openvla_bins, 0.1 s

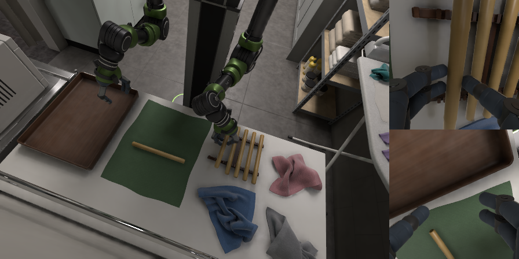R -314 -140 767, -9 48 87, 63 -65 42, 60, tips 0 -39 145, 12 38 147, -12 38 147. L 128 53 803, 11 55 83, 93 25 -28, 16, tips 0 17 145, 12 -16 146, -12 -16 146. Base. Camera 1628, 9 -48 -87

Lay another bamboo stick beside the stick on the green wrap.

128 128 128 128 128 128 121 128 128 128 128 128 128 128 128 128 119 127 125 127 134 139 3 128 128 128 128 128 128 128 128 128 128 128 128
